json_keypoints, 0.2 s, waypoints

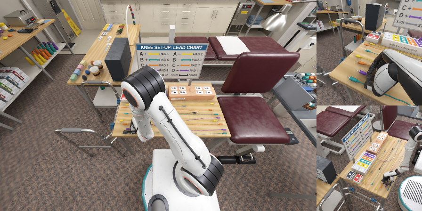R 395 378 -1, -3 46 -89, 100 8 0, 0, tips 25 56 154, 27 74 157, 10 62 93, -14 59 82, -31 58 75. Base. Head 0 54. Camera 14 158 864, 58 0 -81, 0 -100 0
{"arm": {"points": [398.5, 323.6, 106.0, 384.7, 377.7, -0.8, 404.7, 379.2, -0.7], "thumb": [24.6, 55.6, 154.5], "index": [26.6, 74.1, 157.0], "middle": [9.6, 61.9, 92.6], "ring": [-13.9, 59.3, 82.3], "little": [-30.6, 58.1, 74.9]}, "base": [0.0, 0.0, 0.000], "head": [0.001, 0.951]}

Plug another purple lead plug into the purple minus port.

{"arm": {"points": [398.7, 323.5, 105.9, 384.9, 377.6, -0.8, 404.8, 379.1, -0.7], "thumb": [25.4, 63.6, 150.7], "index": [28.1, 65.6, 152.1], "middle": [9.6, 63.5, 90.2], "ring": [-14.5, 59.8, 80.5], "little": [-30.4, 58.6, 73.0]}}
